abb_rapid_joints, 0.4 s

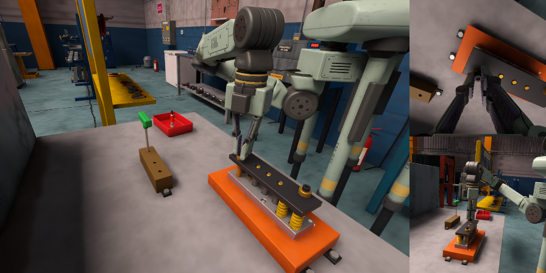R joints 7 109 -67 115 -63 101 -126, 445 325 132, 0 1 -100, -87 49 1, 11. Torso joints 602. Base. Camera 497 738 364, 8 -89 -45, -99 -10 3
MoveAbsJ [6.9,109.4,-67.3,114.8,-62.5,100.5,-126.4], vmax, fine, tool0;
g_MoveTo 10.9;
Set_torso [602.2];
Set_base [0.0,0.0,0.0];

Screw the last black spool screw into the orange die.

MoveAbsJ [8.7,113.8,-69.4,114.6,-59.5,96.7,-77.2], vmax, fine, tool0;
g_MoveTo 0.0;
Set_torso [600.1];
